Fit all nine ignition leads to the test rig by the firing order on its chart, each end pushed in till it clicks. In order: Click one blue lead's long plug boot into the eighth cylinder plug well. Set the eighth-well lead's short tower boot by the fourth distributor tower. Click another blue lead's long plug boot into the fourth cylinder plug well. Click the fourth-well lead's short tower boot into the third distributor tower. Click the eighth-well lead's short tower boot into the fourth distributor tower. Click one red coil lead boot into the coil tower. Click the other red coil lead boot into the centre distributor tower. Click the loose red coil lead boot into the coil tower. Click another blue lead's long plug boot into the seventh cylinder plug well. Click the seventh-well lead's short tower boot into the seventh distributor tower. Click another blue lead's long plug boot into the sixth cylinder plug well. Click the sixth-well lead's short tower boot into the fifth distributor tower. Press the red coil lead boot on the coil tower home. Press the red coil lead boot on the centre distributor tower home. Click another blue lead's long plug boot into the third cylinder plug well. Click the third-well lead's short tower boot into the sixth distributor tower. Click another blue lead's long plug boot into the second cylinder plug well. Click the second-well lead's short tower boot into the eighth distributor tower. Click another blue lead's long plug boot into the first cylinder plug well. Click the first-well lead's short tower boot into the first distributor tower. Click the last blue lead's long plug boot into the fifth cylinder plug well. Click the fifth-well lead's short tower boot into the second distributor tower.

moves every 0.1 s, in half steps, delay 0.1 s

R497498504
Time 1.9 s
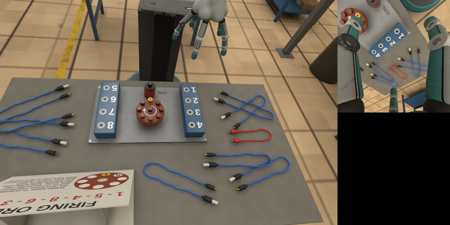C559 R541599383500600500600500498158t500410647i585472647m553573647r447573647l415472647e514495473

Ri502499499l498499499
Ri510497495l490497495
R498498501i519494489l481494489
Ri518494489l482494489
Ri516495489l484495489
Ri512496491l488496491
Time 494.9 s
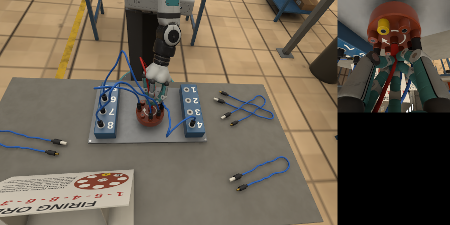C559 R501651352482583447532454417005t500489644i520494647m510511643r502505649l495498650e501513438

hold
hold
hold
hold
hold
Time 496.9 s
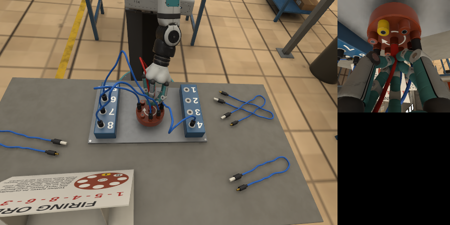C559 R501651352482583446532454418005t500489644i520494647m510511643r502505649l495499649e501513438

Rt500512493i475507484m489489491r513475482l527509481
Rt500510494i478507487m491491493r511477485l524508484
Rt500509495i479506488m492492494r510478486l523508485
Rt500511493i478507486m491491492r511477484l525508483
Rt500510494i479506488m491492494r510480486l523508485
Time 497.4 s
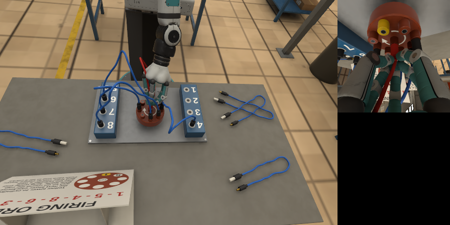C559 R501651352482583447532454418006t500488645i520494647m511510643r502505649l495498650e501513438

Rt500505496i484505491m494496496r505487492l514505490
Rt500496500i495501496m499503501r493504500l496499497
Rt500489502i502499499m503508503r487511499l482494499
Rt500488503i503498500r485514498l484494498
Rt500490502i504498500r487513498
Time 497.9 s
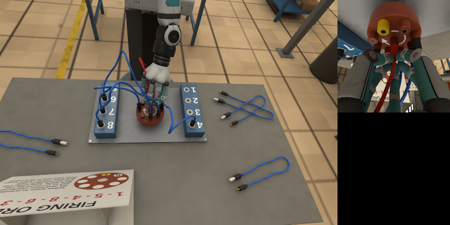C559 R501651352482582446533454418021t500479646i520494646m512516645r492512647l484495648e501513438

Rt500497500m502503501r494507499l494498499
Ri501500500m501503501
Rt500501500
R498498501m501502501
R499496503m501502501
R503488505
R507476510499502503500
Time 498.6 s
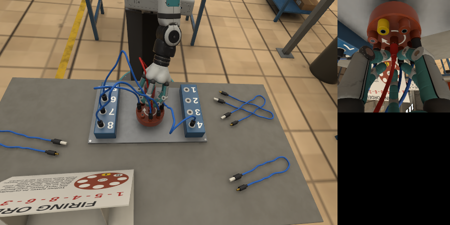C559 R501651352482582446533454418032t500476647i523493646m514519647r486519646l478493647e502512439

R514470515498502514500
R521468521499502525500
R528468526500502527500m500499500
R529468532500502522500
R531470541500500513500
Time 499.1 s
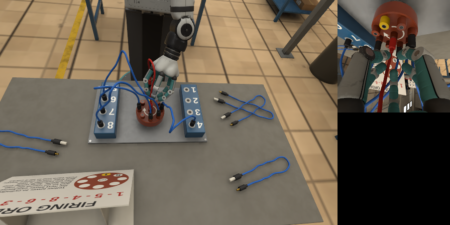C559 R507643357467577446539459417032t500476647i523493646m514520647r486519646l478493647e509509445

R534472546
R534472548
R532474542
R519484524
hold
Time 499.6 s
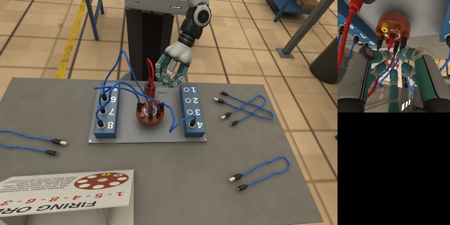C559 R516635368464576446541460418032t500476647i523493646m514519647r486519646l478493647e511504454

R498500501
hold
R503496505501500502500
R523490520512492505500
R545486533525484510500
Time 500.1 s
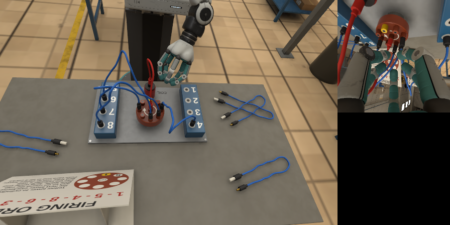C559 R517635369463577447542463417032t500476647i523493646m514519647r486519646l478493647e512504455

R561484543535474507500
R571484545540468505500
R577486543541464502500
R582494536542458495500
R582500531539456490500
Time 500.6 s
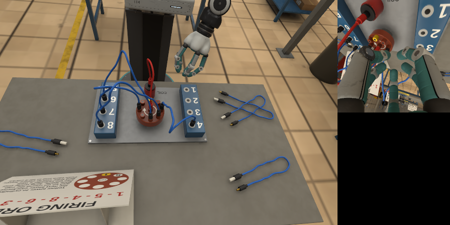C559 R537632381471590466566493425032t500476647i523493646m514519647r486519646l478493647e514502460

R574502524533458486500
R561502519526462485500
R535502512514476488500
hold
hold
